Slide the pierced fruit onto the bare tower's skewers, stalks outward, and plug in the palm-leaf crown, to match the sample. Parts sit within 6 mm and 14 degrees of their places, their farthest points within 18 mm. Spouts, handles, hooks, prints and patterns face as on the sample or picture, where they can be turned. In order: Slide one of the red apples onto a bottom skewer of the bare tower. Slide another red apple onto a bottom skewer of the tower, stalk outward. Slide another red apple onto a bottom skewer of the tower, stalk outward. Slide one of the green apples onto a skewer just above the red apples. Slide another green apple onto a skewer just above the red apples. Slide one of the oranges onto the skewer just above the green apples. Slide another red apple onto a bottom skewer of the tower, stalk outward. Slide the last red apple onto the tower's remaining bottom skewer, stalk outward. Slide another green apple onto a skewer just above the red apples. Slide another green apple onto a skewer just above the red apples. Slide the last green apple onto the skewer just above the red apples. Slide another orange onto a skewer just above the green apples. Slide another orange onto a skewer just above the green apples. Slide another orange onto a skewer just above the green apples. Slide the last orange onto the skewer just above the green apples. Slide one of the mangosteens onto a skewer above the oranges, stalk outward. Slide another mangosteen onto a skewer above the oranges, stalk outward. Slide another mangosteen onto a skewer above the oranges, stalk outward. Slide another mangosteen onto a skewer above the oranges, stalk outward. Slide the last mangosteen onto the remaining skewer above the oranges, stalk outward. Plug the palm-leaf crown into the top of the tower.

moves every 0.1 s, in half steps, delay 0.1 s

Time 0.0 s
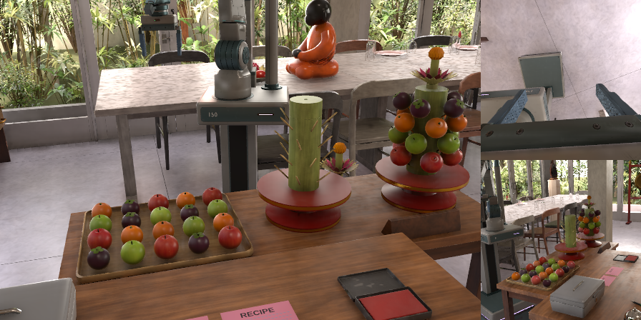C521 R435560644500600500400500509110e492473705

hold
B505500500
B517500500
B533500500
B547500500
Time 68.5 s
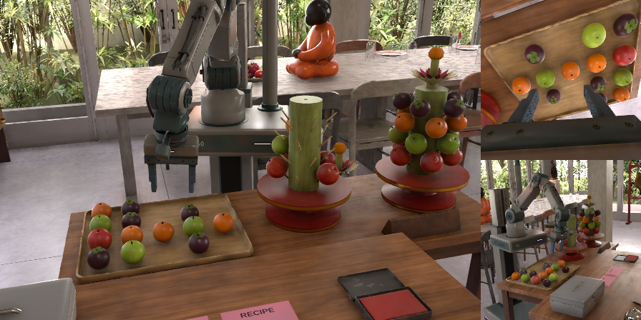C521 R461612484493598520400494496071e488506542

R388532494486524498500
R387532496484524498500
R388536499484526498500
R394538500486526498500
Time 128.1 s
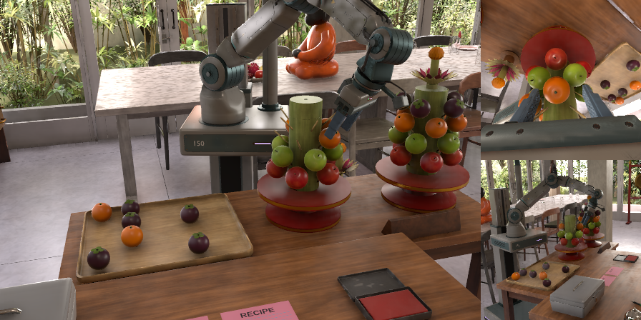C521 R556587505466589531434501425067e543509565

R408488434486520490500
R397502443484520490500
R392514456484518490500
R390522464486518490500
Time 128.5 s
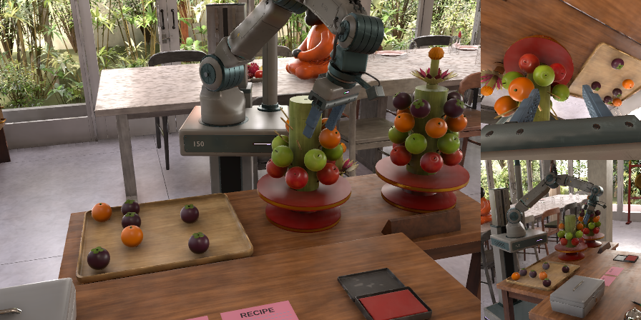C521 R541583491475593527425499434067e535507559

R387528472486516492500
R388534478486516492500e460480493
R388536486485516494500e462482494
R389540491485516494500e461486491
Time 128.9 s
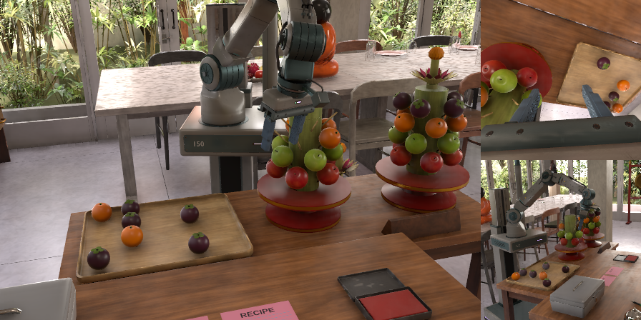C521 R518588485484597520417498444067e525503557

R388542493485516494500e458488489
R389542495486516492500e456490486
R390542499487514494500
R390544501487514494500
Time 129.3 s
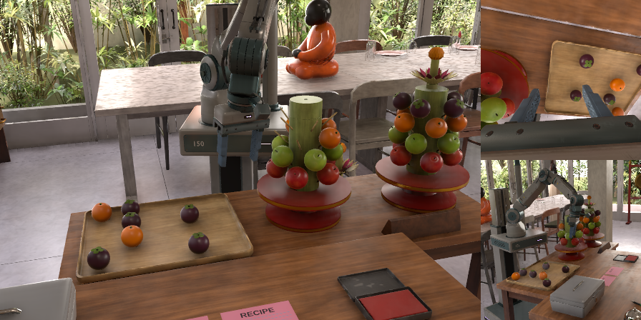C521 R495597483491599511411497454067e517500555

R389544503487514494500
R389546503487514494500
R391546506487514494500
R392546508487514494500e441512474
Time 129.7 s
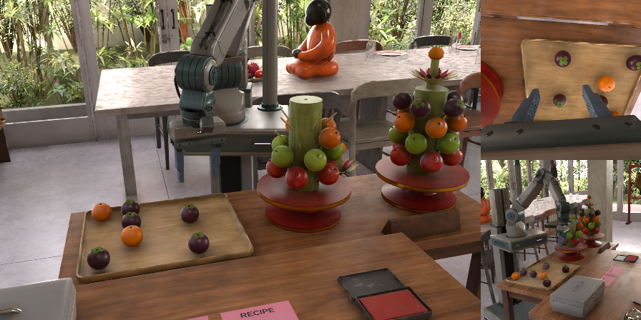C521 R473606483496600503407497463067e505500550

R392548508487514494500
R392552510489514495500
R395554511489514495500
R404558511487514494500
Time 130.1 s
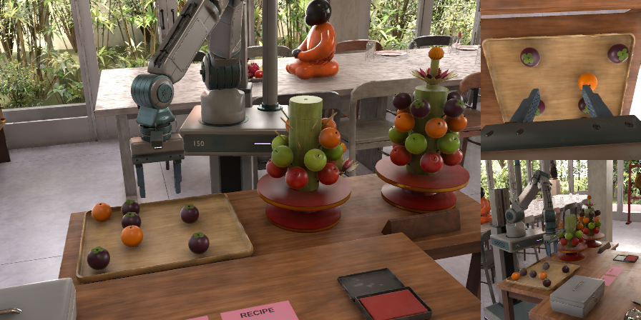C521 R451616485500600495404499473067e492503545

R425560511489512495500
R448556509491510495500
R474536503495506497500
hold
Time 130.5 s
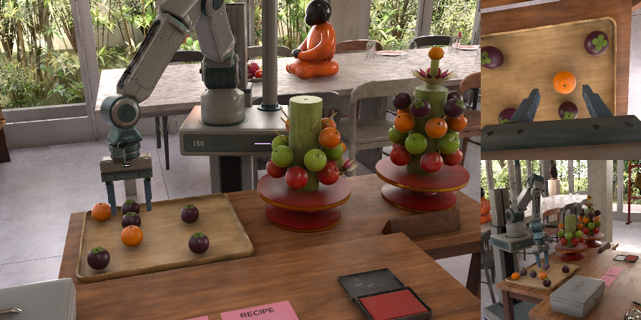C521 R435628487503599488402501482067e477508541

hold
hold
hold
R500526500e499516489
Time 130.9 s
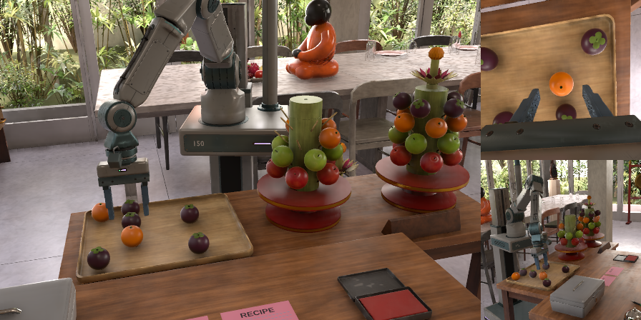C521 R434629487504599487401501483067e476509540

R499552502499500502500e493530479
R499566502e486536475
R500558500e483532479
R500548500e484528483
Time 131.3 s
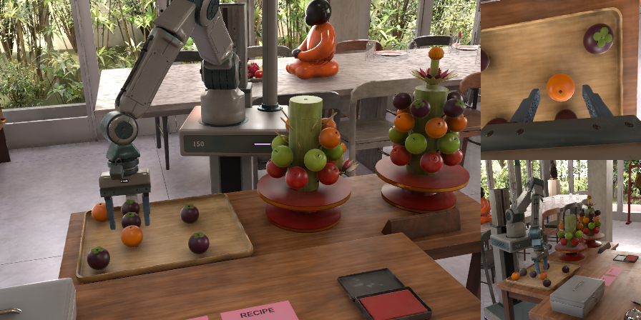C521 R434638487503599487401500483067e474513537

R500538500e489522489
R500520500e493512494
Re499504498
hold
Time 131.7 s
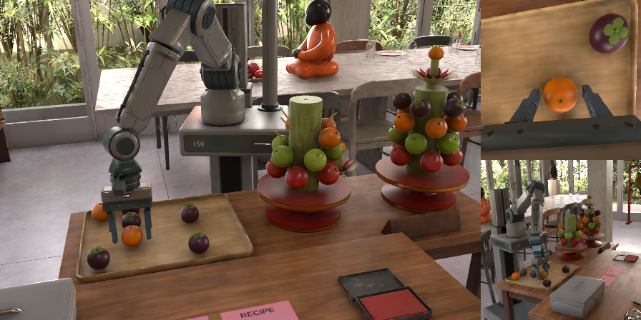C521 R434646487503599487401500483067e472518534

hold
R500500500500500500477
hold
hold
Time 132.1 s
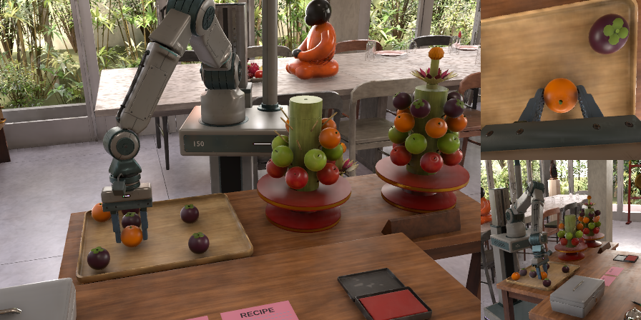C521 R434645487503599486401500483050e472518534

hold
R500498500
R500480500
R504456501
R520438503503504497500
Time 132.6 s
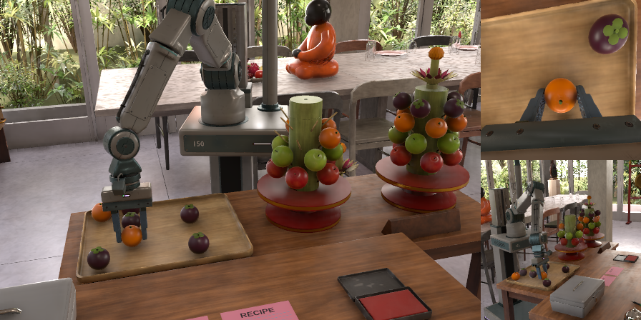C521 R434644487503599487401500483048e472517535

R542432507508508494500
R570434509515510490500
R592436510520514487500e572474515
R603440511522516487500
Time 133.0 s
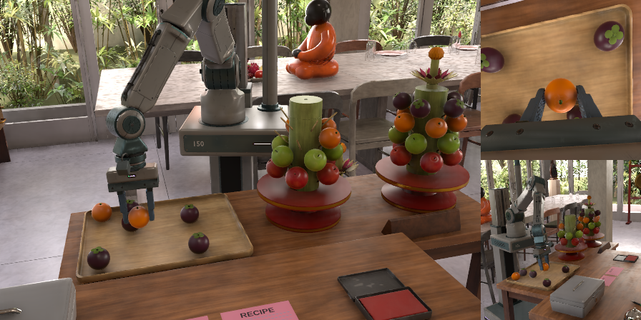C521 R441631488506599491401505488048e480509539

R605442510523516490500
R605444512525514492500
R605444512525514492500
R607444512524516494500
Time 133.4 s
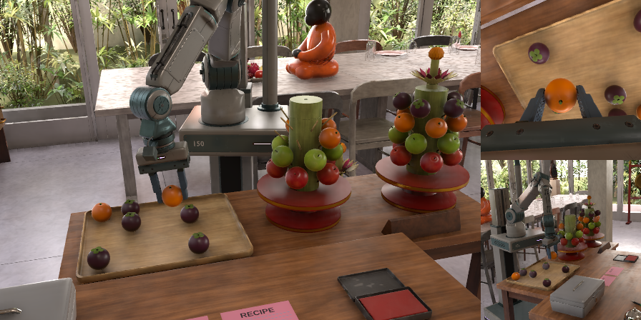C521 R462619490513599506401513500048e494505543

R607444510524516494500e555492519
R607446512526516497500
R607448512527516499500
R606448514527516499500
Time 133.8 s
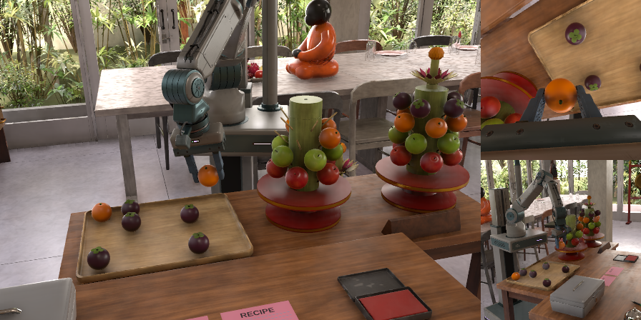C521 R484608493518596521402515513048e505503548

R606450514527514499500
R608450515527514499500
R608450513527514501500e540512505
R604450514526514503500
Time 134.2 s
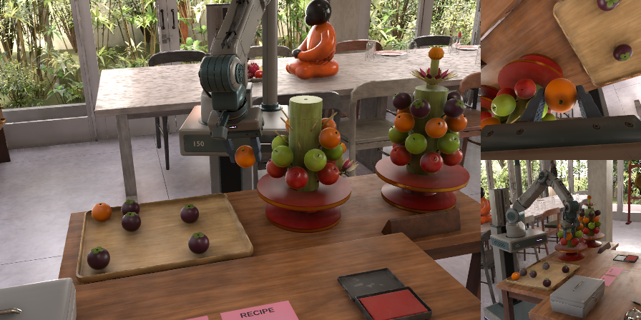C521 R506598496521591537404511526048e513503550

R600452515526512503500
R587458515524510502500
R567470514522510502500
R539484510514506502500
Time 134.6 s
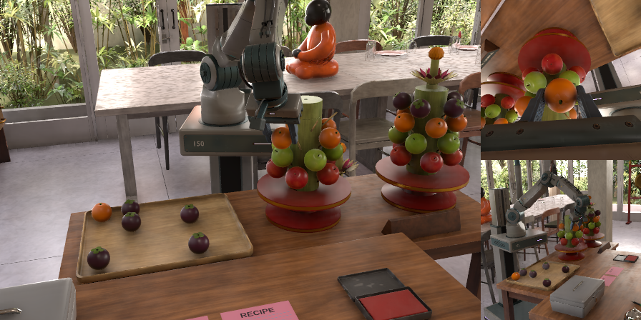C521 R526588499522583551406503535048e520505551

hold
hold
R498500499
hold
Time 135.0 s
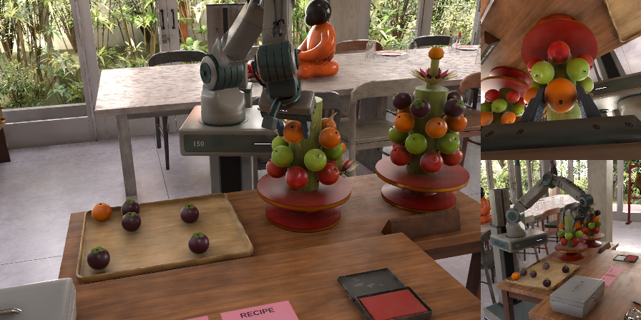C521 R531586500523580555407500538048e521507550

hold
R502508509501500498506
R507518519
R510526525
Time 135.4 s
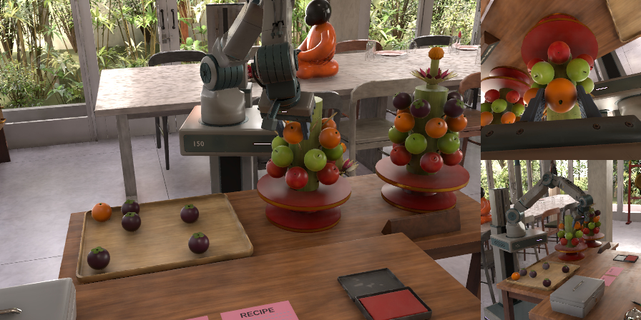C521 R531587501524580556407501538047e521507550

R512526526
R510526525502500501500
R510528525
R510530525
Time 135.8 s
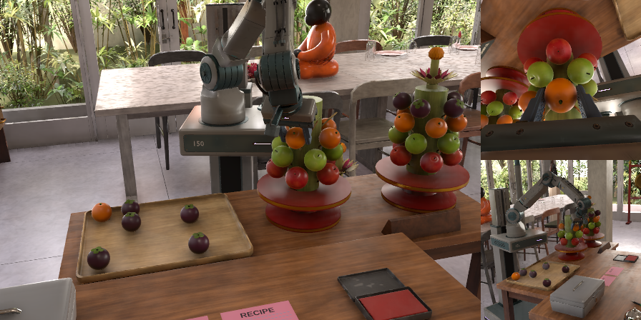C521 R533592506524579556408501538047e522505552

R508526523e516500509
R505514512
R500502500
hold
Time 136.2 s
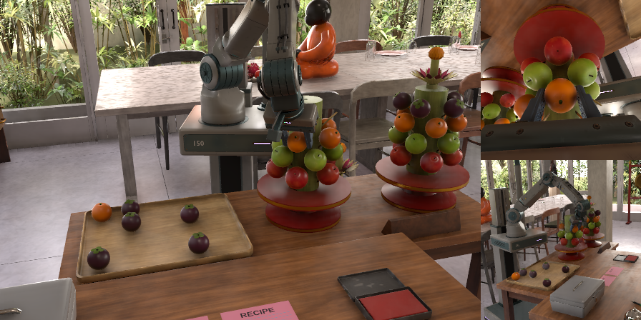C521 R534595509524579556408501538047e524505553

hold
R500502500500500500520
hold
hold
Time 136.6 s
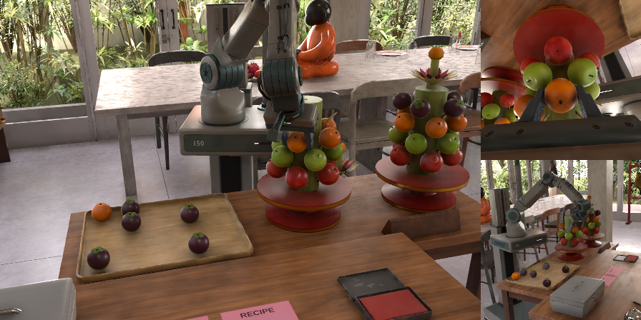C521 R534595509523579556407501538064e524506553

hold
R499496498
R492482483
R484468469498500499500
R462462457494498498500
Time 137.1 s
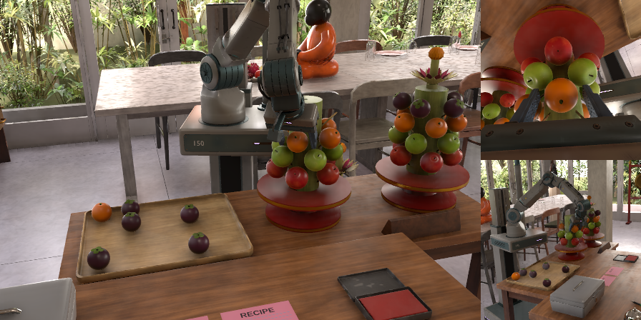C521 R534594508523579556407501538067e524506553

R440466453490492497500
R412484460485486496500
R391502473481482495500
R381516489478478496500e463486498
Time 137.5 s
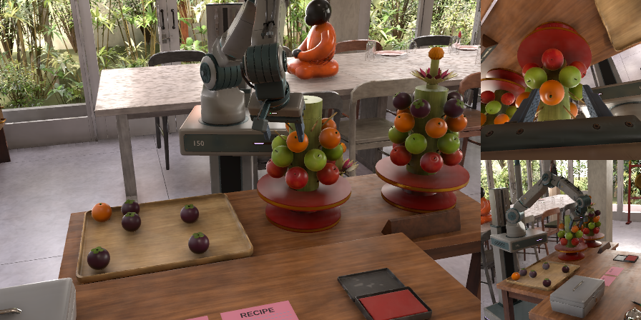C521 R523588498522582552406505533067e518505550

R380522499480476497500e466484503
R382526507482474497500e466484503
R382528514482474497500
R383532520482474497500
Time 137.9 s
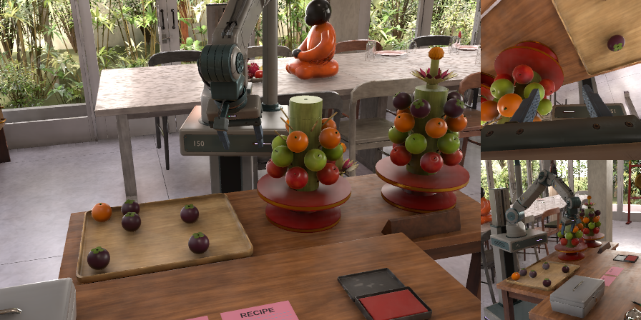C521 R499592497517589543402511516067e510502550

R386534525484474500500
R387536527484472500500
R389536526484472500500e462490502
R389538528484472500500e461494500
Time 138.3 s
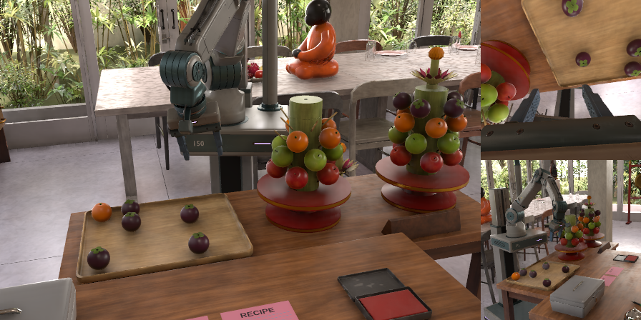C521 R475599502511593535401514496067e501499550

R389540528485472500500
R389540528484472500500
R389542526484472500500
R391542527482472499500
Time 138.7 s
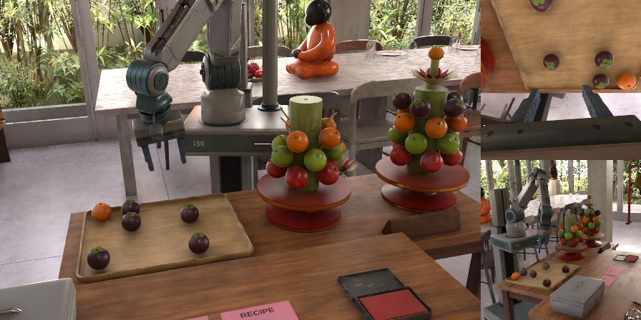C521 R453607507506596526404513476067e492498550

R391542527484472500500
R393542527483474502500e433508496
R393544527481474501500e428512497
R395546528481474501500
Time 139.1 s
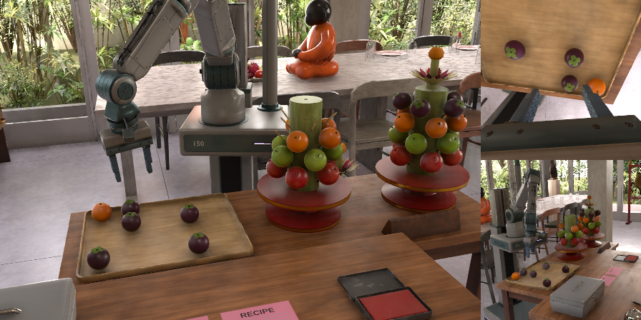C521 R430615512503599515410509456067e478499549

R399548529484474500500
R420550522485476500500
R444548516487480501500
R473532509491488502500
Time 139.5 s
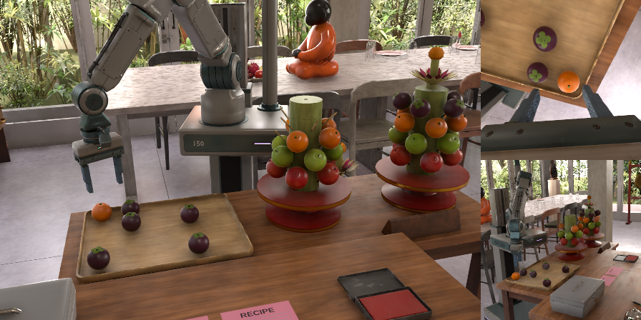C521 R411625518502600504420503441067e461502550

R491512504
hold
R501498498500500500500
hold
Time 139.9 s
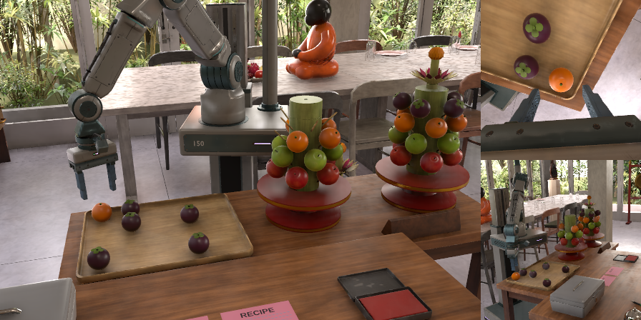C521 R407629519501600500423500436067e456504550

R500514500
R500538500
R500558500500498500500
R498560499
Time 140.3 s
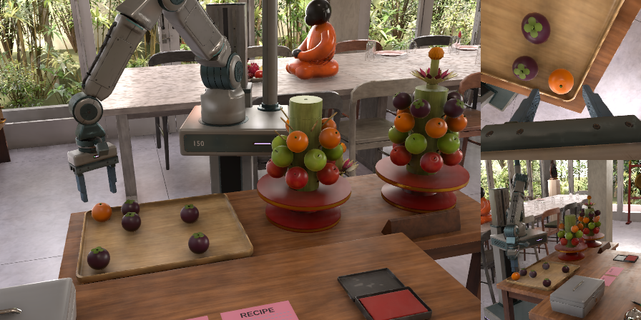C521 R407633519501600500423501436067e455506549

R500552500
R500542500
R500528500
R502514501
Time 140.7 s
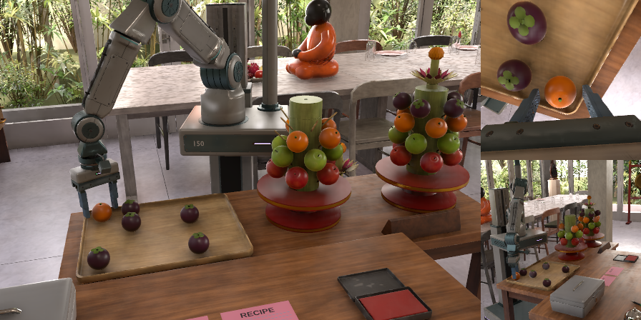C521 R407643519501600500423501436067e450512546

hold
hold
hold
R500498500500500500477
hold
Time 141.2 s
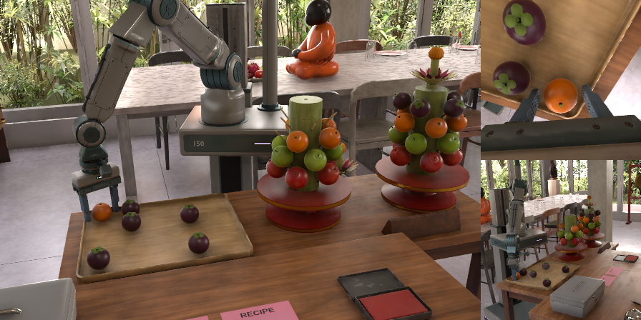C521 R407645519501600500423500436067e449513545

R500500500
hold
R500490500
R500470500e519482505
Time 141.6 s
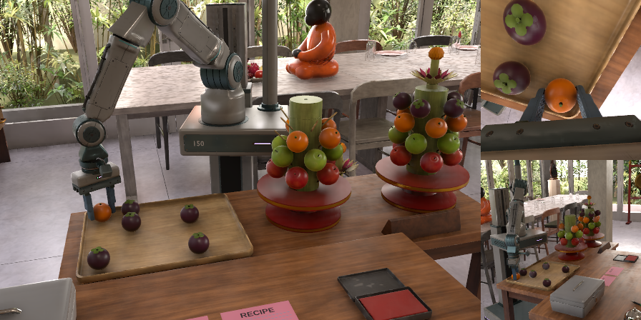C521 R407645519501600500423500436047e449513545

R510448501499498498500
R529436502497494495500
R551434503494490490500
R578436502492484483500
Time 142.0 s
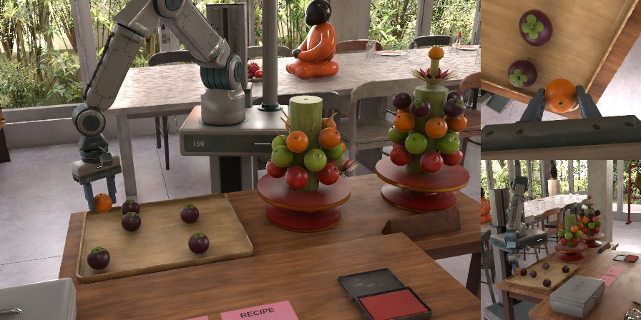C521 R409637519502600499425501434047e453507549

R597440501489480480500
R605442503489480480500
R606442506489480478500
R606444506489478478500
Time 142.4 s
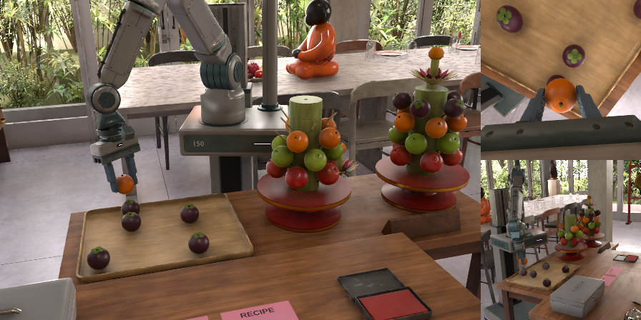C521 R427624519514599493434504425047e458495560

R605444503489478478500e528460549
R607444504489480478500e533464546
R607446504489480478500
R608448506489478478500
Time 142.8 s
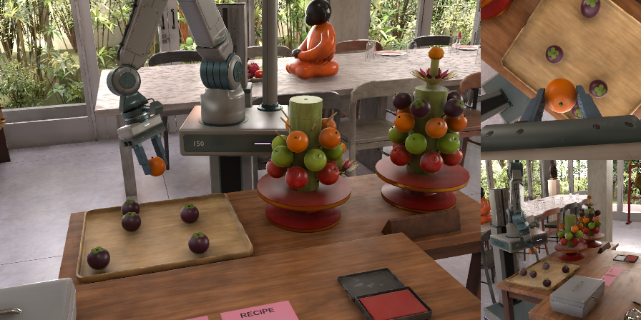C521 R448612520530595489446507416047e464486570

R606448508489478478500
R608448506491478479500
R608450506491478479500
R610452507491478479500
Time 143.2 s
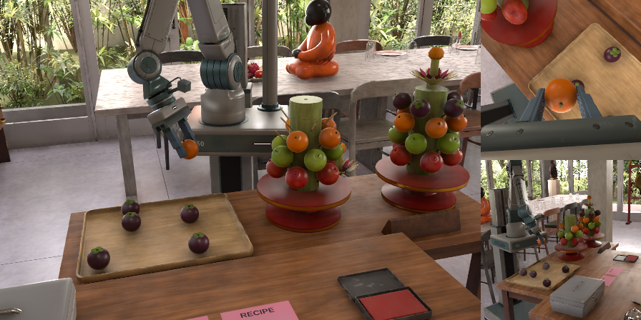C521 R470602522544589488460507408047e469481579

R608452506489478480500
R608450508489478480500
R608452508491478479500
R606456508491480479500
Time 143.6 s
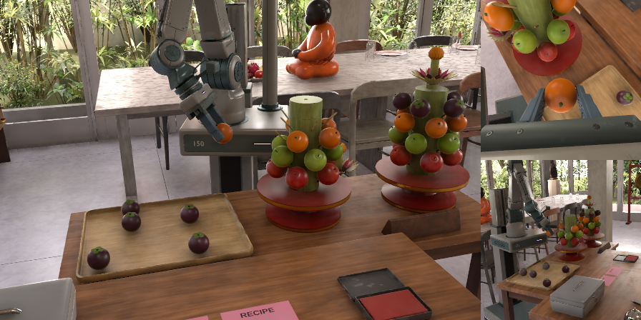C521 R492592523558581490476505403047e475478586

R596466505493482481500
R582482503492482483500
R556494501495488488500
R527498501498494493500
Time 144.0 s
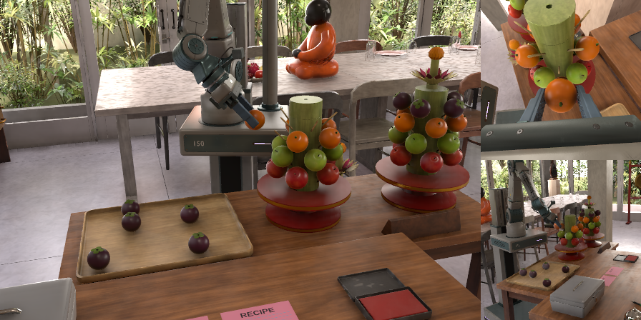C521 R512585525569573494490502401047e478477588

R506498502
hold
hold
hold
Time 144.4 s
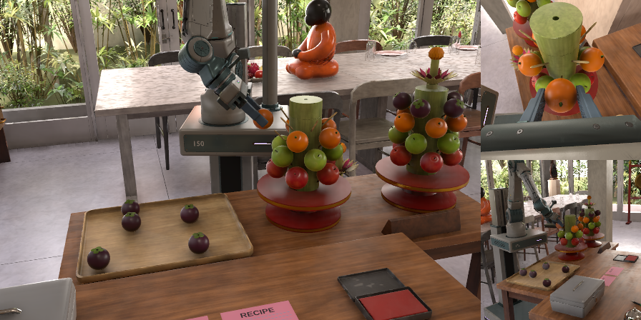C521 R516585525571570495492501400047e478477587

hold
R509510498500500500496
R520522495
R528528495
R528528497
